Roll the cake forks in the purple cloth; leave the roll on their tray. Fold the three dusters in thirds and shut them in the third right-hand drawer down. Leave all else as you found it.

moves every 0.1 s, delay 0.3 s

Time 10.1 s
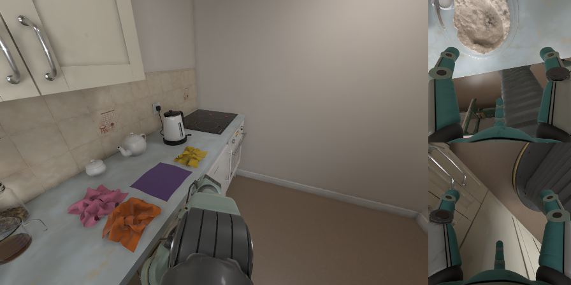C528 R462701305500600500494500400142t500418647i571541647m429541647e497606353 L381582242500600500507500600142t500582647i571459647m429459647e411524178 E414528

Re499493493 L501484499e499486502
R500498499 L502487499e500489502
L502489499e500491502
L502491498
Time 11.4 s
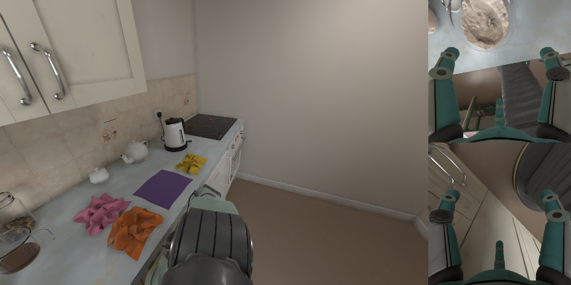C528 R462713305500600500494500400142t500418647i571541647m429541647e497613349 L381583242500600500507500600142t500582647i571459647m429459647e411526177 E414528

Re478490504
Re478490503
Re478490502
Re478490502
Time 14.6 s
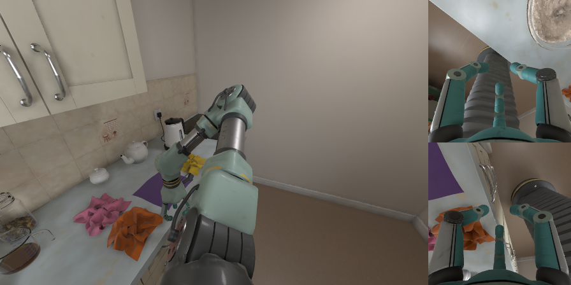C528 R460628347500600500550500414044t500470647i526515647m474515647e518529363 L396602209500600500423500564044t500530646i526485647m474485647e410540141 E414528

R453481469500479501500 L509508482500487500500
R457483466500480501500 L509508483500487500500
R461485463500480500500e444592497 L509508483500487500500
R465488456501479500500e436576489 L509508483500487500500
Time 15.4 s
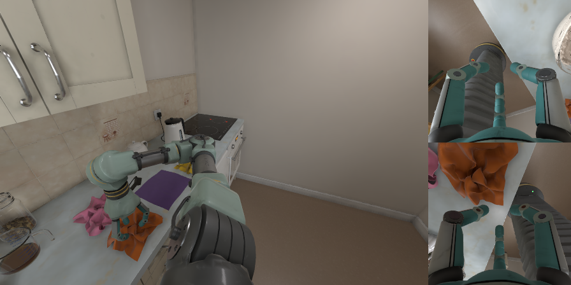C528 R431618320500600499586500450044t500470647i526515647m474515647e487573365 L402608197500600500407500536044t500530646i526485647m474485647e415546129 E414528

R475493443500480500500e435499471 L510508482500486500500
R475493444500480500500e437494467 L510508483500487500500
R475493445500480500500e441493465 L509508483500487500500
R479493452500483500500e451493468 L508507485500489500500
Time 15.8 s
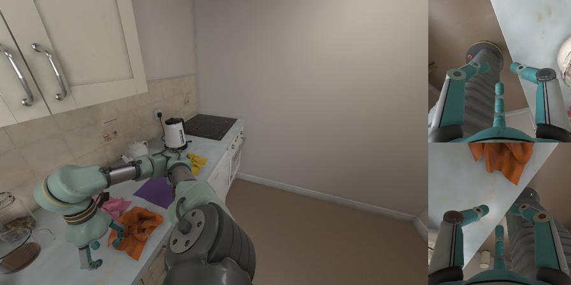C528 R423617304500600500595500469044t500470647i526515647m474515647e464578357 L405611193500600500403500522044t500530646i526485647m474485647e418549124 E414528

R484494463500487500500e464495474 L506505488500491500500
R491496478499492501500e480498484
hold
L502499500
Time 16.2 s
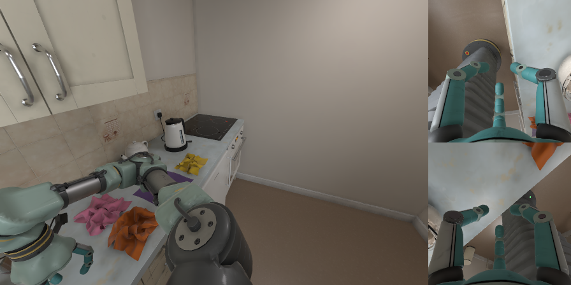C528 R415615287500600500600500490044t500470647i526515647m474515647e446575346 L407614188500600500400500508044t500530646i526485647m474485647e421552119 E414528

hold
hold
hold
hold
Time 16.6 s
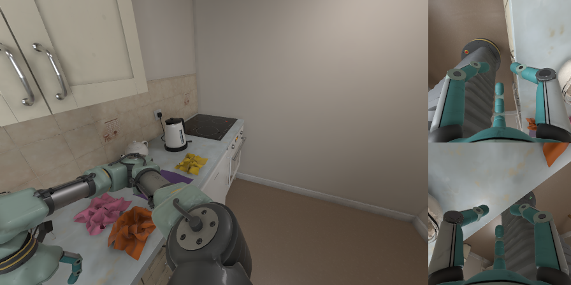C528 R414614284500600499600500494044t500470647i526515647m474515647e444575345 L408614187500600500400500507044t500530646i526485647m474485647e421552118 E414528

R502498499
L502499499
R502498499
hold
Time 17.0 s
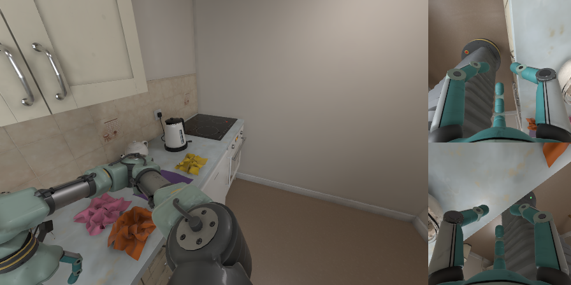C528 R414614284500600499600500494044t500470647i526515647m474515647e444575345 L408614187500600500400500507044t500530646i526485647m474485647e421552118 E414528

hold
E502500
E513501
E534502
E563504
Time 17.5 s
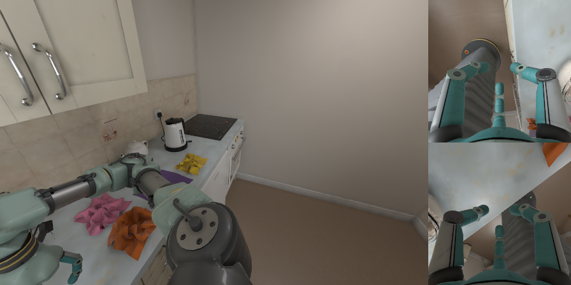C528 R414614284499600499600500493044t500470647i526515647m474515647e445575345 L408614187500600500400500507044t500530646i526485647m474485647e421552118 E414528

E594506
E623508
E646510
E664511
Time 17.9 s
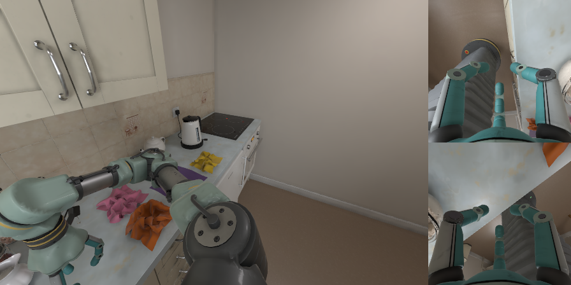C529 R428614301499600499597500474044t500470647i526515647m474515647e469574354 L403614206500600500404500526044t500530646i526485647m474485647e402552136 E425529

R501498499 L501498499 E675511
E679512
E675511
E664511
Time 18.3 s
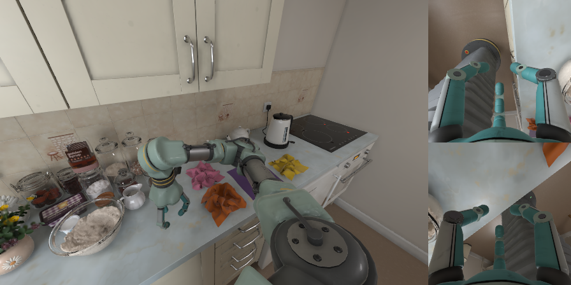C531 R498612332499600500555500417044t500470647i526515647m474515647e564573345 L416613278500600500445500583044t500530646i526485647m474485647e370550225 E467531

E645510
E621508
E592506
E559504
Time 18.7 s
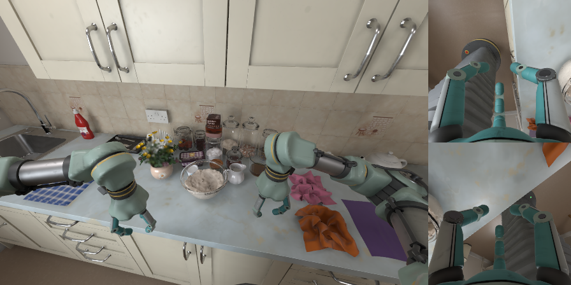C534 R566611313499600501492500400044t500470647i526515647m474515647e626572282 L468611320500600500508500600044t500530646i526485647m474485647e399549308 E505534

hold
hold
hold
hold
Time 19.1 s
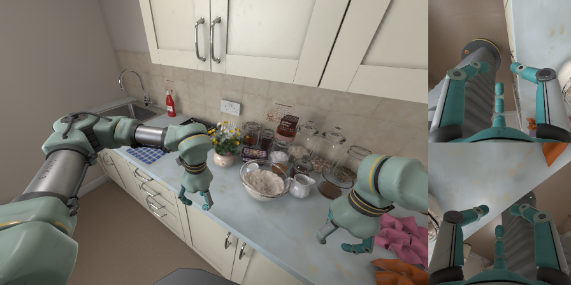C535 R586611294499600501467500406044t500470647i526515647m474515647e637571249 L494611326500600500533500594044t500530646i526485647m474485647e424549332 E520535

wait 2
L503503493
L507507487
L513514478
L518517472
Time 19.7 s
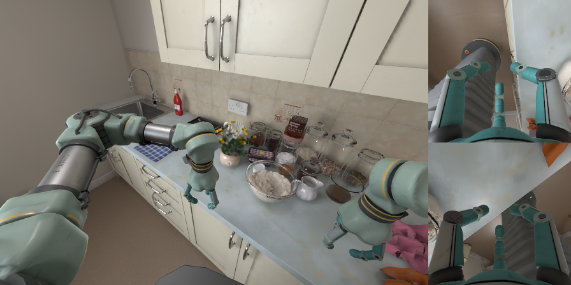C535 R587611294499600501466500406044t500470647i526515647m474515647e637571248 L495611326500600500534500594044t500530646i526485647m474485647e425549333 E520535

L520520468
L521521467
L521522467
L520521468500499499500
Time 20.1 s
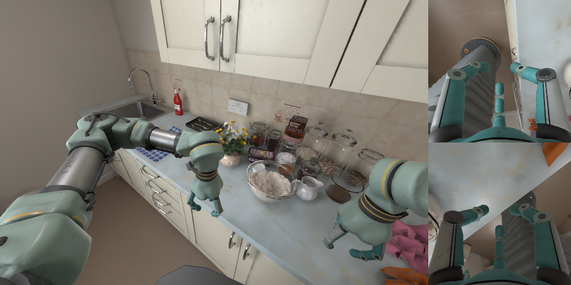C535 R587611294499600501466500406044t500470647i526515647m474515647e637571248 L501617318500600500534500594044t500530646i526485647m474485647e433554335 E520535

L517518472
L512513478
L507507487
hold
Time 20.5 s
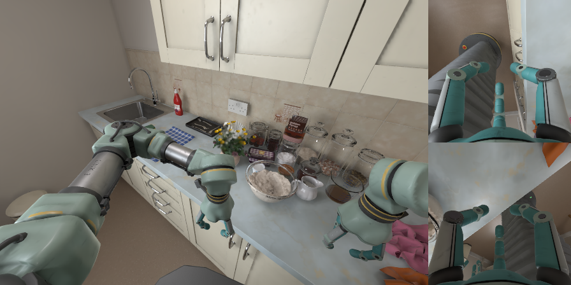C535 R587611294499600501466500406044t500470647i526515647m474515647e637571248 L508625307500600500533500594044t500530646i526485647m474485647e444561337 E520535

hold
hold
hold
B499497499
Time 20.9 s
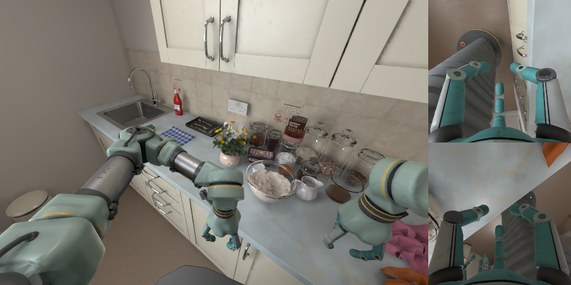C535 R587611294499600501466500406044t500470647i526515647m474515647e637571248 L510627304500600500533500594044t500530646i526485647m474485647e448563337 E520535

B498491497
B497483495
R502499497500500500500 B496476493
B495469490
B493462488
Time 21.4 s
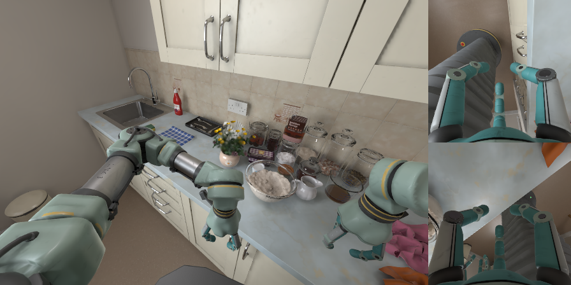C535 R587611293500600500466500406044t500470647i526515647m474515647e639571246 L510627304501600500533500594044t500530646i526485647m474485647e450563336 E520535

B492456486
B491451485
B490447483
B489442482
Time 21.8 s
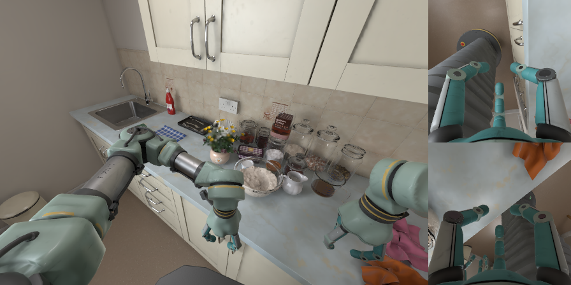C535 R587611293500600500466500406044t500470647i526515647m474515647e640571245 L510627304500600500533500594044t500530646i526485647m474485647e451563335 E520535

B488438481
B488434480
B487432479
B487430478
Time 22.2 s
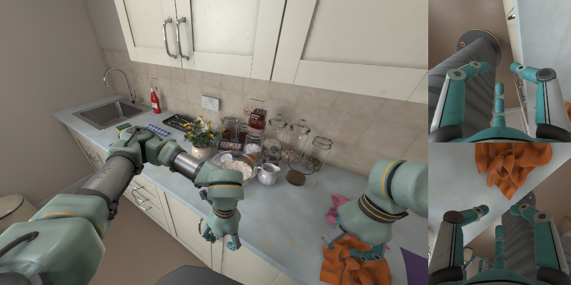C535 R587611293500600500466500406044t500470647i526515647m474515647e637571248 L510627304501600500533500594044t500530646i526485647m474485647e449563336 E520535

B486429478
B486429478
B486429478
B487431478
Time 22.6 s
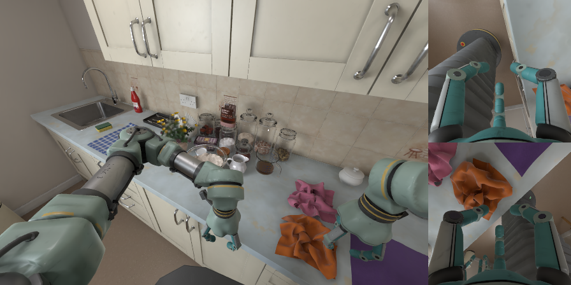C535 R587611293500600500466500406044t500470647i526515647m474515647e640571245 L510627304500600500533500594044t500530646i526485647m474485647e452563335 E520535

B488433478
B488435479
B488438481
B489442483
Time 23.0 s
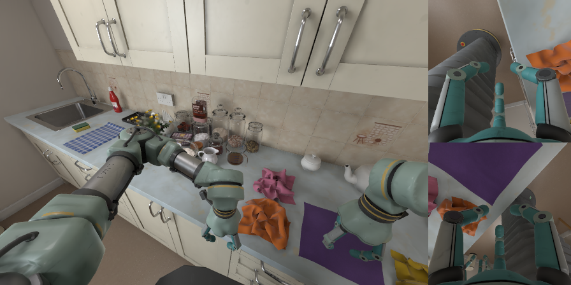C535 R587611294499600501466500406044t500470647i526515647m474515647e636571248 L509627304500600500533500594044t500530646i526485647m474485647e447563337 E520535

B490448484
B491453485
B492458487
B494464489
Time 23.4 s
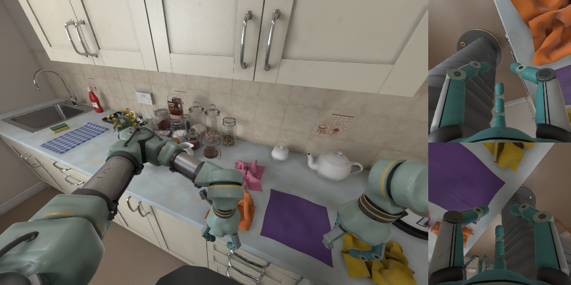C535 R586611294499600501466500406044t500470647i526515647m474515647e636571249 L509627304500600500533500594044t500530646i526485647m474485647e447563337 E520535

B495471491
B496478493
B497484495
B499492497
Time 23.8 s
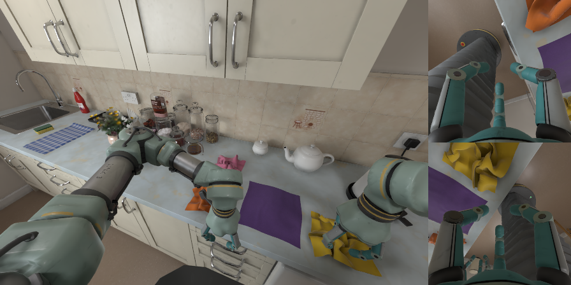C535 R586611294499600501466500406044t500470647i526515647m474515647e635571249 L509627305500600500533500594044t500530646i526485647m474485647e446563338 E520535

hold
hold
hold
hold
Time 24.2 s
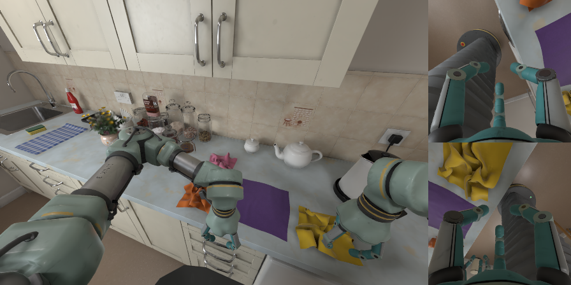C535 R586611294499600501466500406044t500470647i526515647m474515647e635571249 L509627305500600500533500594044t500530646i526485647m474485647e446563338 E520535

hold
hold
hold
hold
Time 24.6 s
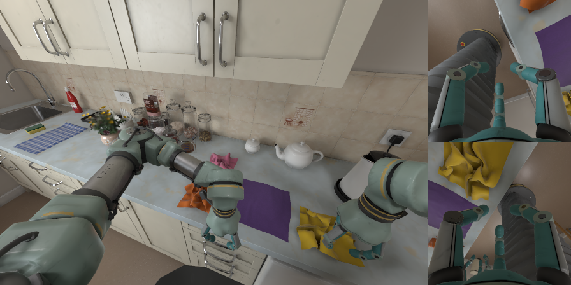C535 R587611294500600500466500406044t500470647i526515647m474515647e637571248 L510627304500600500533500594044t500530646i526485647m474485647e448563337 E520535

hold
E497503
E479521
E452548
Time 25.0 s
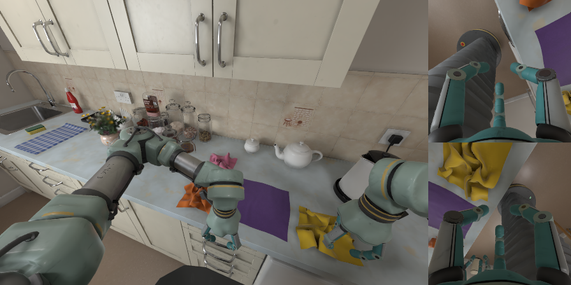C535 R587611294500600500466500406044t500470647i526515647m474515647e636571248 L510627304500600500533500594044t500530646i526485647m474485647e448563337 E520535

E427572
E422578
E440560
hold
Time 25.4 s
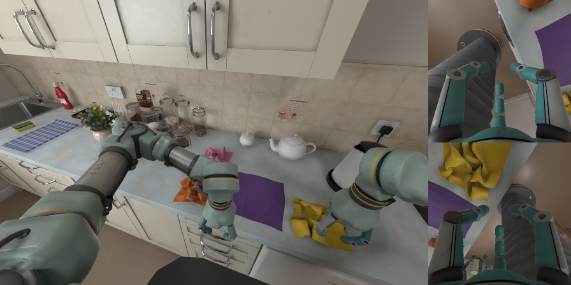C541 R580608303500600500476500403044t500470647i526515647m474515647e634569262 L502624306500600500524500597044t500530646i526485647m474485647e437561332 E514541

hold
hold
hold
hold
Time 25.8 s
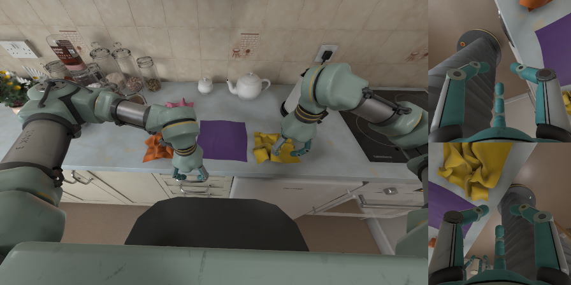C554 R559603323500600500499500400044t500470647i526515647m474515647e621563296 L483619307500600500500500600044t500530646i526485647m474485647e414555317 E501555

hold
R495502501t500502500i498499500m502499500 L500500504t500498500i497501500m503501500
R489506504t500504499i495497498m505497498 L501501510t500497499i495503498m505503498
R481513508t500515495i481489492m519489492 L502503519500501500500t500486495i481511492m519511492
R475517511500501500500t500503499i495498499m505498499 L502505524t500498500i497502499m503502499
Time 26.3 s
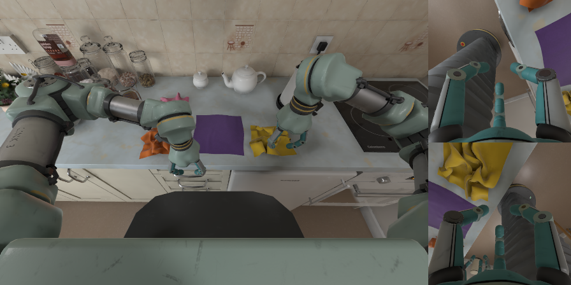C555 R558603323500600500500500400043t500470647i526515647m474515647e620563298 L482619307500600500499500600043t500530646i525485647m475485647e413555316 E500555

R471520513t500513495i484491493m516491493 L502506528t500489496i486508493m514508493
R470520513t500495503i508505504m492505504 L503506529t500504503i508495504m492495504
R470520513500501500500 L503506529501501500500
R470520513 L504506529
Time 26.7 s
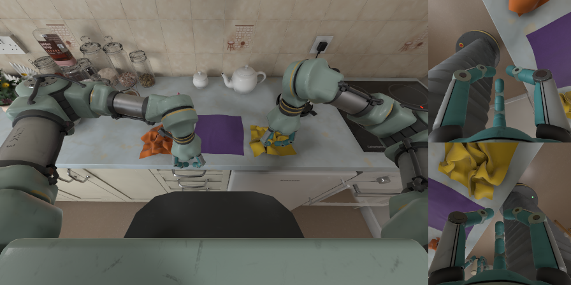C555 R550608327500600500500500400019t500480644i514508643m486508643e613568302 L483620315500600500500500600021t500522644i514492643m486492643e413555317 E500555

R471520513e468523512 L503506529
R471520513e467524510 L503506529500501500500t500501500
R473522513501501500500e468525507 L503509528
R475524512e470525504 L503512525
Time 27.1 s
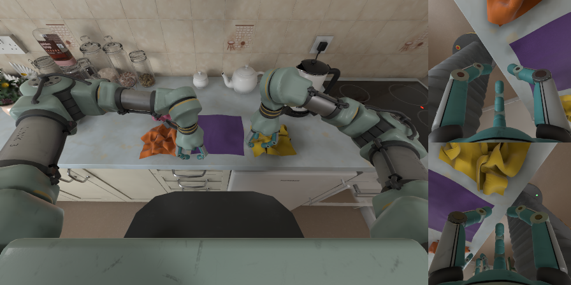C555 R539617333500600499499499400034t500475647i522513646m479513646e603574307 L484623327500600500501500600034t500525647i522487646m478487646e415555317 E500555

R480528511e473528500 L502517522
R484530509e476530496 L501520519
R488527507e480527495 L500519515
R491520505e484521495 L501514511
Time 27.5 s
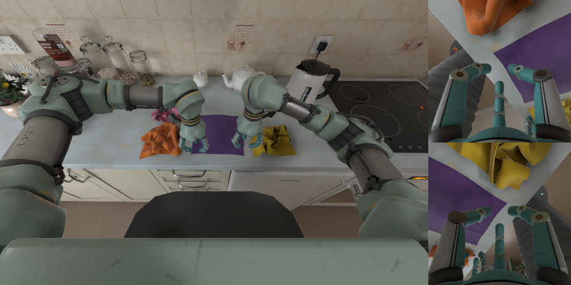C555 R531625337500600500498500400035t500475647i522513646m478513646e594583309 L485627335500600500502500600035t500526646i522487647m478487647e418557318 E500555

R495511502 L501508505
hold
hold
hold
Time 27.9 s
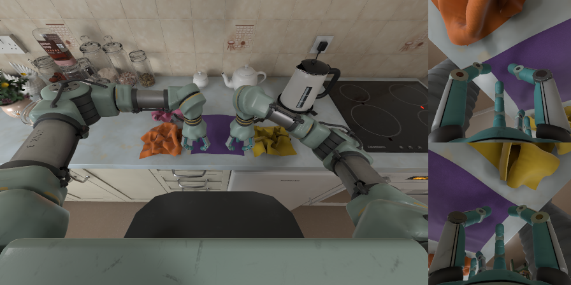C555 R528633339500600500498500400035t500475647i522513646m478513646e588590307 L485633340500600500502500600035t500526646i522487647m478487647e420560318 E500555

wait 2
L500498500
R501498499
L501498499
hold
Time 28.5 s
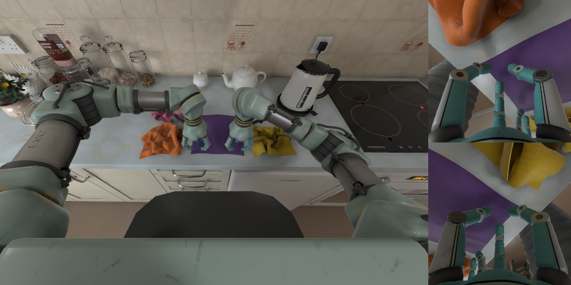C555 R528633339500600500498500400035t500475647i522513646m478513646e588591307 L485633340500600500502500600035t500526646i522487647m478487647e420560318 E500555

hold
hold
R500499499
R500501499 L499501499
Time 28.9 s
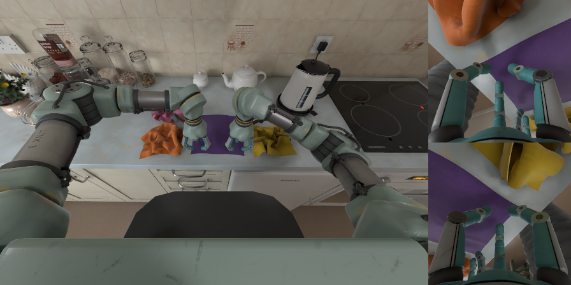C555 R528633339500600500498500400035t500475647i522513646m478513646e589590307 L486633340500600500502500600035t500526646i522487647m478487647e420560318 E500555

R500503498 L499503499
R500505498 L499505498
R500506498 L499506498
R500506498 L499506498
R500506498 L499506498
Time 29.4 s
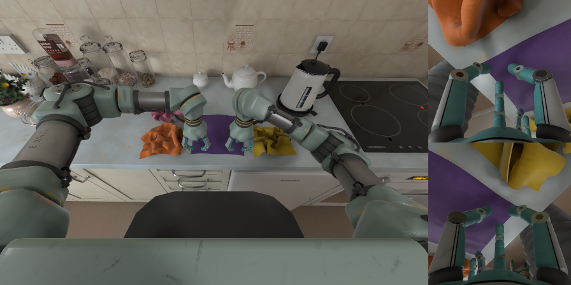C555 R528634339500600500498500400035t500475647i522513646m478513646e588591306 L486634340500600500502500600035t500526646i522487647m478487647e420561318 E500555

R500505498 L499506498
R500504498 L499504498
hold
R500499499 L500499499
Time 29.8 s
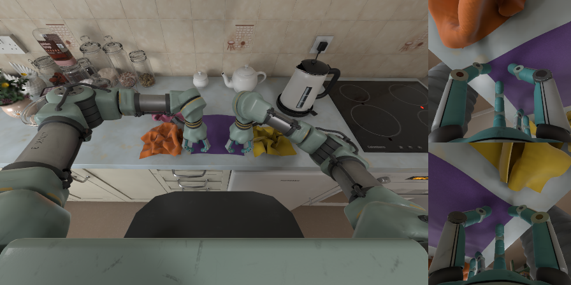C555 R528637339500600500498500400034t500475647i522513646m478513646e588593305 L485637340500600500502500600035t500526646i522487646m478487646e420563318 E500555

Lm499500500
Rt500499500i501501501 Li501500500
Rm499500501
hold
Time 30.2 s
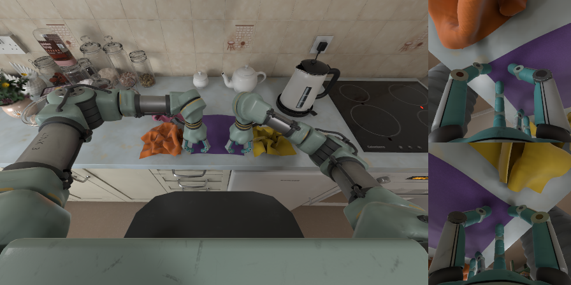C555 R528637339500600500498500400034t500475647i522513646m478513646e588594305 L485637340500600500502500600035t500526646i522487646m478487646e420563318 E500555

Rm499500500 Li501500501
hold
L500500499
R500501499i502500501 L500501499
Li502499500
L500502499
hold
Li502499501
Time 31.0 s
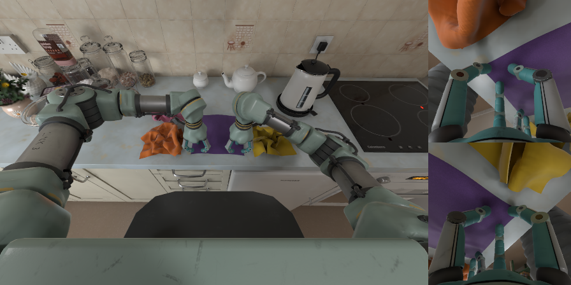C555 R528637339500600500498500400035t500474647i522513646m478513646e588594305 L485637340500600500502500600035t500526646i522487646m478487646e420563318 E500555

R500501499500500500500
hold
Ri503501501
Rt500505500i497498500m504498500 Lt500496501i497502501m503502501
R499501499i496498500
Rt500505500 Lt500495500i496502500m504502500
R498501499t500505500i496498500m504498500 L500502499t500494500i495503500m505503500
Rt500505500i496498500m504498500 L501502499t500494500m505503500
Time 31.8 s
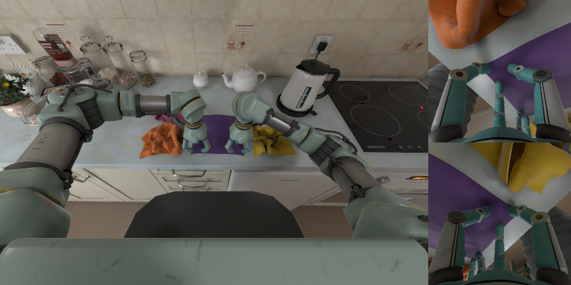C555 R528637339500600500498500400032t500476647i521512646m479512646e588593306 L486637340500600500502500600032t500523647i521488647m479488647e420563318 E500555

R498502499t500505500i497498500m504498500 Lt500495500i496502500m505503500
Rt500505500i497498500m504498500 Lt500494500i496502500m505503500
R499502499t500505500i497498500m504498500 L500502499t500494500i496502500m505503500
R499501499t500505500i497498500m504498500 L500503499t500494500i496502500m501500500
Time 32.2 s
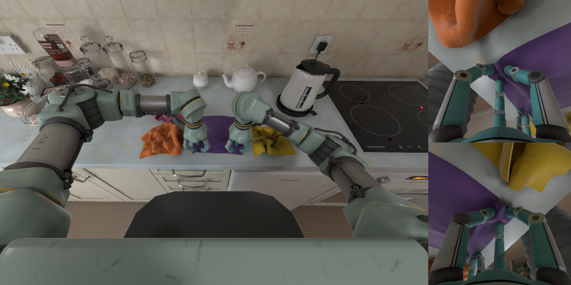C555 R528637339500600500498500400021t500483647i515509646m482510647e588594306 L486637340500600500502500600020t500516647i516491647m482490647e421563318 E500555

Rt500505500i497498500m500501500 L500503499t500494500i496503500
R499502499t500505500i497498500m499501500 L500502499t500494500i496503500
Rt500505500i497498500 L500502499t500495500i496502500
R499501499t500504500i497498500 Lt500494500i496503500
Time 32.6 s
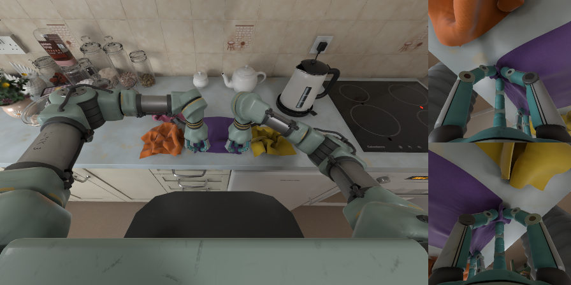C555 R527637339499600500498500400013t500489646i512507646m484509647e587594306 L487637340501600500502500600011t500509647i512493647m484492647e421563319 E500555

Rt500504500i497498500 Lt500497499i498502499m503501499
Rt500499500i496497500 L501503498t500484490i481512487m520511489
Rt500501500i499499500m500499500 L501502498t500472479i467521471m534519474
Rt500515491i483489488m518490490 Lt500466472i461524460m536521466
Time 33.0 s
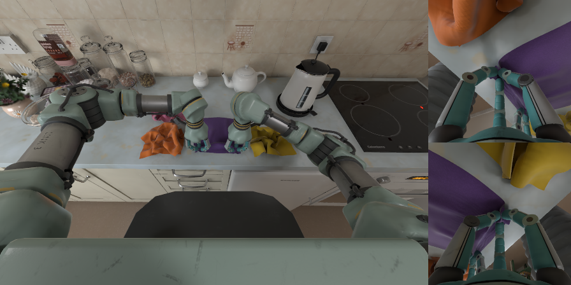C555 R527637339500600500498500400009t500494647i509506647m483510646e587593306 L487637340500600500502500600008t500505648i510493648m484491647e421563319 E500555

Rt500527482i470482474m531482477 L500501498t500467473
Rt500533474i463477462m536479468 Li465526462m534521467
Rm531482472 Li471526466m534521468
Rt500531475
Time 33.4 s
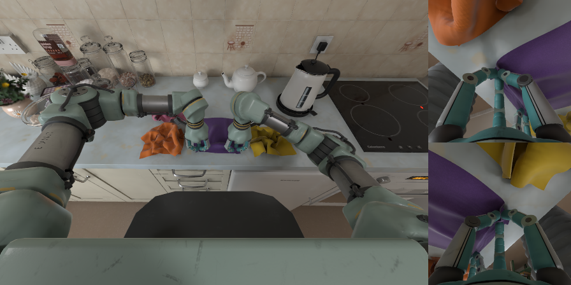C555 R527637339500600500498500400002t500495646i507507646m491506643e587593306 L487637340500600500502500600000t500503646i500490644m490493644e422563319 E500555

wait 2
R500498498 L499498499
R500493499 L499493499
R500485500 L500485500
R499476501 L500477501
R500471502 L500471502
R500469501 L500469502
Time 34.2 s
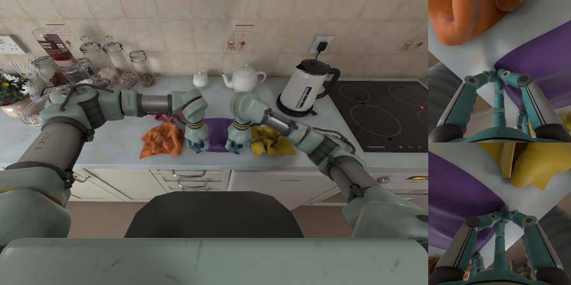C555 R527636339500600500498500400001t500496646i507508646m491506643e587592306 L487636340500600500502500600000t500503646i500490644m490493644e421562318 E500555

R500469502 L500469501
R500469501 L500470501
R500469501 L500470501
R500469501e499477510 L500470502
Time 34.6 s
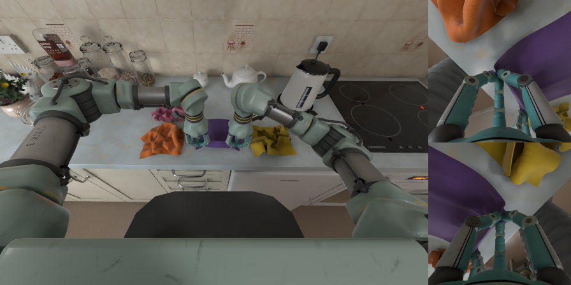C555 R527626340500600500498500400001t500496646i507508646m491506643e589583311 L487626341500600500502500600000t500503646i500490644m490493644e421555319 E500555

R500470501e498478509 L500469502
R499470501e499478508 L499470501
R500469501e499475508 L500469501
R500469501e498474508 L500470501
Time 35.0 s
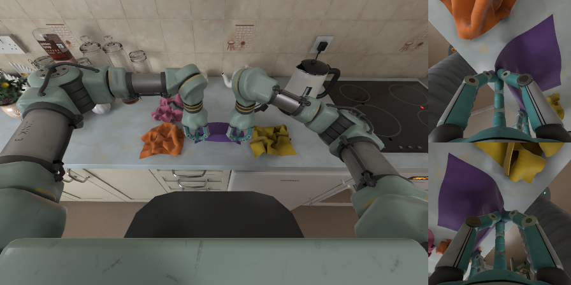C555 R527617341500600500498500400001t500496646i507508646m491506643e589574314 L487617342500600500502500600000t500503646i500490644m490493644e420549320 E500555

R500469501e498475507 L500470501
R500470501e499476506 L500470501
R500470499e499477505 L500470499
R500470497 L500470496
